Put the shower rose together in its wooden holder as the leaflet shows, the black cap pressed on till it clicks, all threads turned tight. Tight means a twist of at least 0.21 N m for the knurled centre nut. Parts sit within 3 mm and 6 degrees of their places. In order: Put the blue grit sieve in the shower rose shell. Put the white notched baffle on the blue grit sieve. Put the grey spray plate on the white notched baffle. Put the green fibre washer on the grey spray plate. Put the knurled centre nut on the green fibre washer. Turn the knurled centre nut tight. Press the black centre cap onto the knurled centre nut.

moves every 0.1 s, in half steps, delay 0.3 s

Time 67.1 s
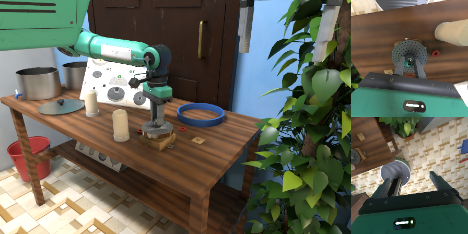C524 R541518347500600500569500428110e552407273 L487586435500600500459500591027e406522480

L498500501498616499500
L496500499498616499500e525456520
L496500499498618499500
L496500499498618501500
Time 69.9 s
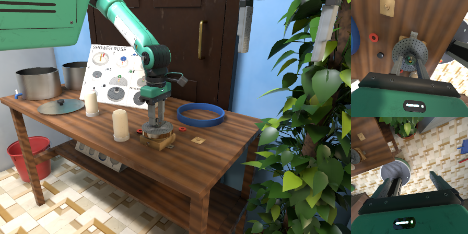C524 R541518348500600500569500428110e552407273 L487586436500600500448500414039e430483491

L498498499500384500500
L498500499500382500500
L498500499502382501500e478534497
L498498499502382499500
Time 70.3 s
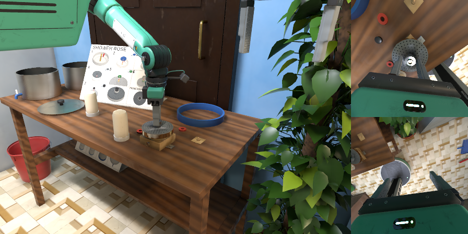C524 R541518347500600500569500428110e552407273 L487586435500600500518500402039e425490491

L498498499502382499500
L496500499500384500500
L498500499500384500500
L498498499502382499500
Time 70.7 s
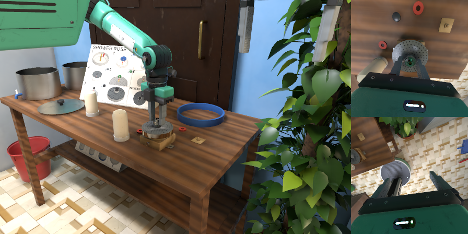C524 R542518347500600500569500428110e552407273 L487586436500600501586500448039e420498490

L498498499502382499500
L498498499501382498500
L498500499500382500500e481534488
L499500498502384501500
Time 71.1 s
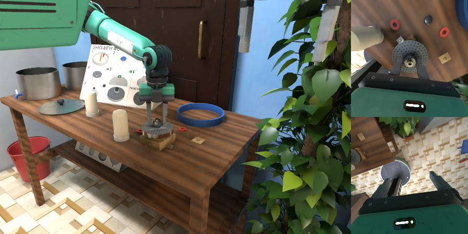C524 R541518347500600500569500428110e552407273 L487586436500600500595500530039e415506488

L499498498502384499500
L499500498502382499500
L498500499500384500500
L498500499500384500500
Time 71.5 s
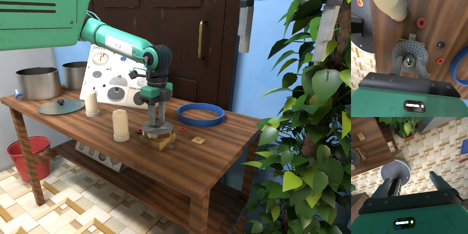C524 R541518347500600500569500428110e552407273 L487586435500600500541500591039e411514485

L498498499502384501500
L499498498502382501500
L499498498502382501500
L498500499502384501500
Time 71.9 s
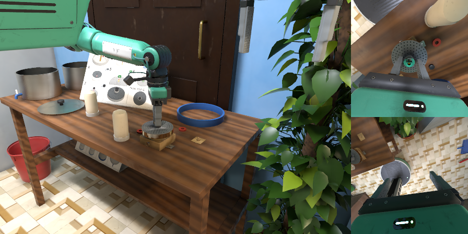C524 R541518347500600500569500428110e552407273 L487586436500600499459500591039e406522480

L498500499502384499500
L498498499502382499500
L498498499502390501461
L498498499500430500500
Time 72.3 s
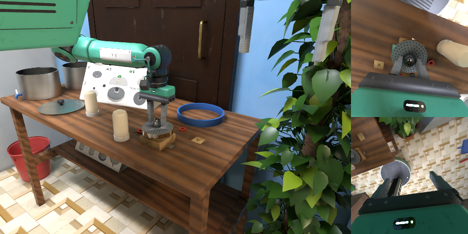C524 R541518347500600500569500428110e552407273 L487586436500600499404500530039e402531474

hold
hold
hold
L498500499
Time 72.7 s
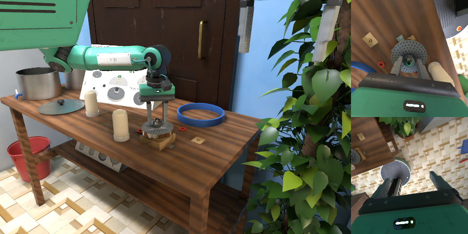C524 R541518347500600500569500428110e552407273 L487586436500600499403500478039e400537468

hold
hold
L496500499500508500500
L496500499500548500500
L496500499500592500500e518460537
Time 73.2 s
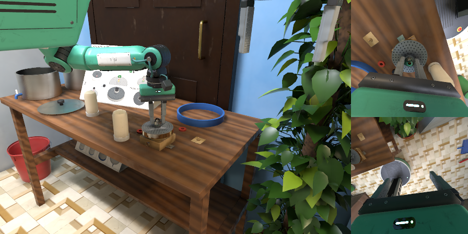C524 R542518347500600500569500428110e552407273 L488586436501600500402500478027e400537468

L496500499500616500500
L496500501500620500500
L496500501500622500500
L496500501500620500500
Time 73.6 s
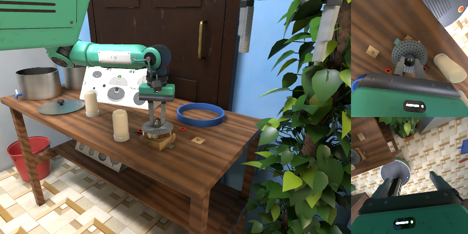C524 R541518347500600500569500428110e552407273 L488586436500600500405500531027e403531474

L496500501500620500500
L496500501499620502500
L496500501498620501500
L496500501498620501500
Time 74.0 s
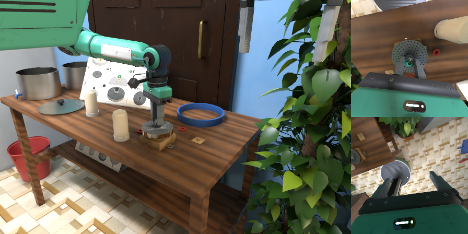C524 R542518347500600500569500428110e552407273 L488586436500600500463500593027e407522481

L496500501498620499500
L496500501500622500500
L496500501500622500500
L496500501499622502500e528454517
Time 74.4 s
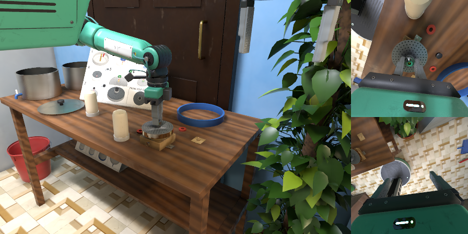C524 R542518347500600500569500428110e552407273 L488586436500600500546500589027e411513485

L494500500499620502500
L494500500499620502500
L494500500499622502500
L494500500499622502500
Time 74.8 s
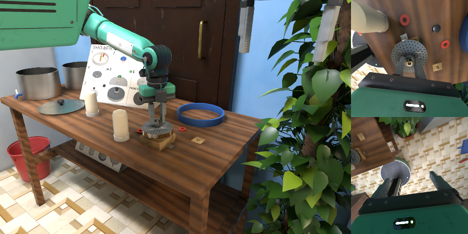C524 R542518347500600500569500428110e552407273 L488586435500600500598499522027e416505489

L494500500499622502500
L494500500499616502500
L493500502499576502500
hold
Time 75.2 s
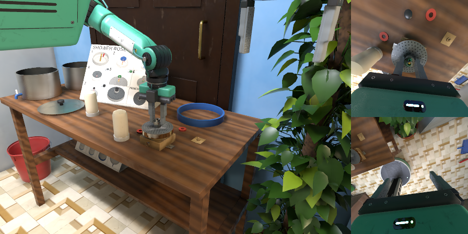C524 R542518347500600500569500428110e552407273 L488587435501600500580500440030e421497490

hold
hold
L495498503500544500500
L495498503500580500500
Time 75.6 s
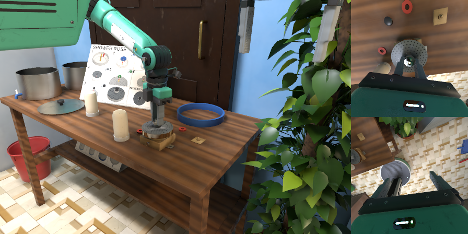C524 R542518347500600500569500428110e552407273 L488587435501600500556500417027e423494491

L494498505501564502500
L494498505501526502500
L497498503502506501500
hold
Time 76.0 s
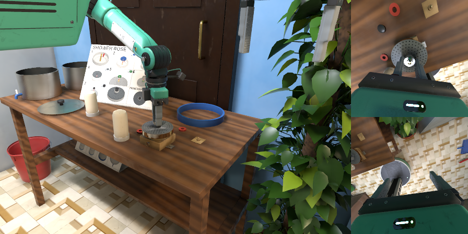C524 R541518347500600500569500428110e552407273 L487587435501600499523499403029e425491491

hold
L497498503502500501516
hold
hold
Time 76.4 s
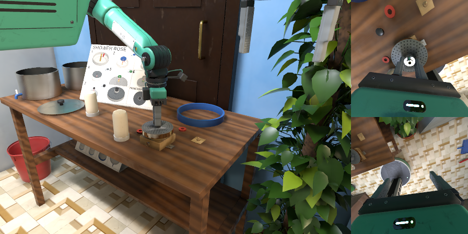C524 R542518347500600500569500428110e552407273 L487587435500600500521499402029e425490491

hold
L500496500
L500480500
L499464504500498500500e498476508
L504462528500486500500e488470513
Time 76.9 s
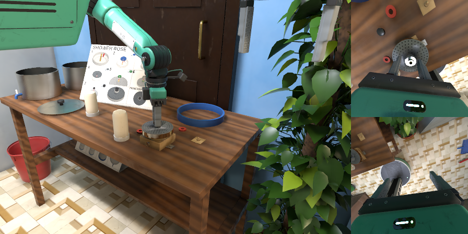C524 R541518348500600500569500428110e552407273 L487587436500600500521500402045e425490491

L511476560500470500500
L519510587500458500500
L524538601501452498500
L520556600501454498500
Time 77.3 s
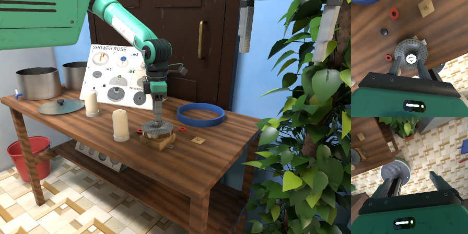C524 R541518347500600500569500428110e552407273 L488581439500600500527500404045e423485493

L516556586500460500500
L511550553500474500500
L504544522501488498500
L499532502
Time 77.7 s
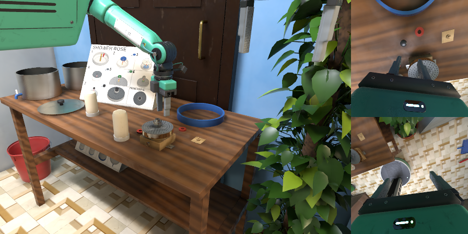C524 R541518348500600500569500428110e552407273 L493589460500600500557500417045e418490493

L498518499
L498508499
L498504499
L498502499
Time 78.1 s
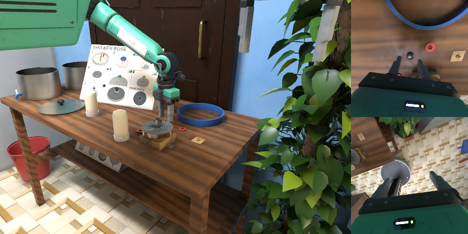C524 R541518347500600500569500428110e552407273 L494597464500600500564500423045e419494492

hold
hold
hold
L498512499
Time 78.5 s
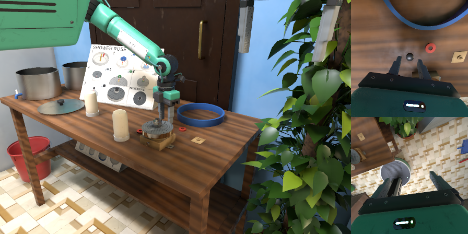C524 R541518347500600500569500428110e552407273 L494598464500600500563500423045e419495492

L499526498
L499530498
L501524498502500501460
L499514498502500501460
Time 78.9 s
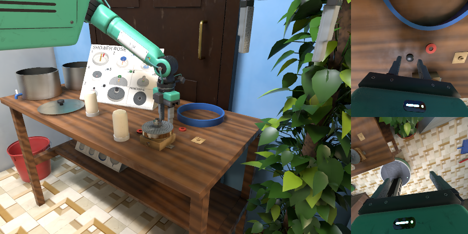C524 R541518347500600500569500428110e552407273 L494601464500600500563500423045e420497491

L498504499500500500463
hold
L498496501
L498480499
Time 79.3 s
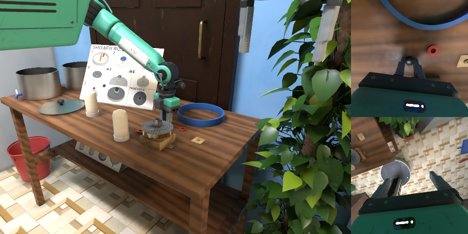C524 R542518347500600500569500428110e552407273 L494604464500600500563501423023e421499490

L499456496
L495428482
L489410461
L481412432
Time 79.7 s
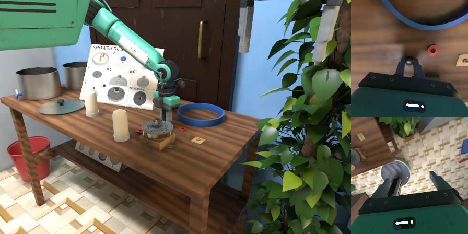C524 R541518348500600500569500428110e552407273 L495600464500600500563500423023e420496491

L478424408e511470505
L476436401e521476500
L478446406
L482474428
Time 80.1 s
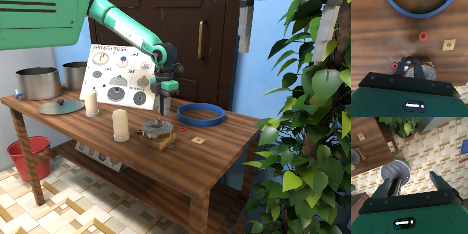C524 R541518347500600500569500428110e552407273 L491583451500600501563500423023e419488494

L487500454
L491514476
L495514490
L498510499
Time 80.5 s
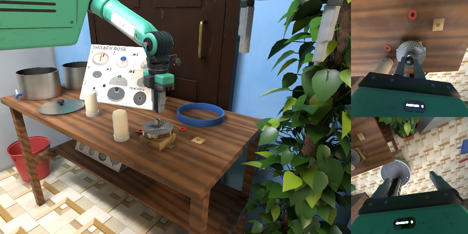C524 R542518347500600500569500428110e552407273 L488577436500600501563501423023e423488493

L498506501
hold
hold
hold
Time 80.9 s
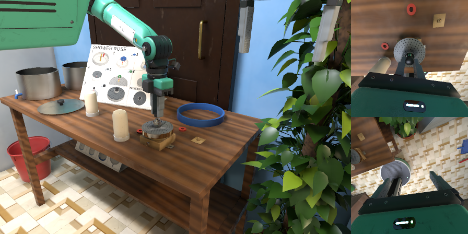C524 R541518347500600500569500428110e552407273 L488580435500600500563500423023e424489492

L498508499
L498516499
L496518499
L498516499
L498516499
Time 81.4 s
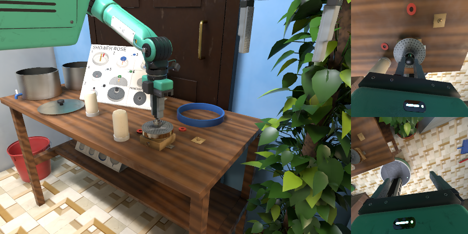C524 R541518347500600500569500428110e552407273 L488582435500600500563500423023e424490492

L498516499
hold
hold
L496512499
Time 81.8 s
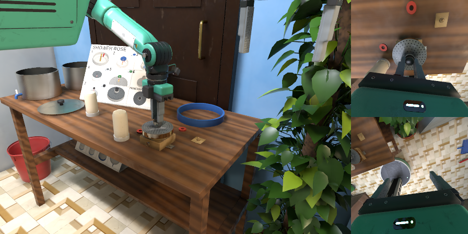C524 R541518347500600500569500428110e552407273 L488584435500600500563500423023e424492491

hold
L496510499
L496502499
L496494499
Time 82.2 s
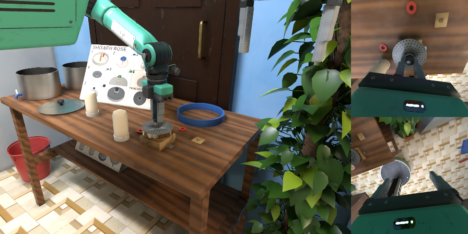C524 R541518347500600500569500428110e552407274 L488584435500600500563500423023e424492491

L496492499
hold
hold
L496494499500500500516
hold
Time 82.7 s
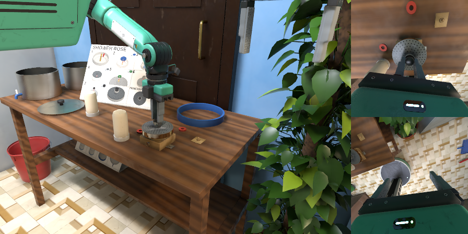C524 R542518348500600500569500428110e552407273 L488584435500600500563500423023e424492491

L498480499
L498462501500500500505
L490432499
L477412493500500500511
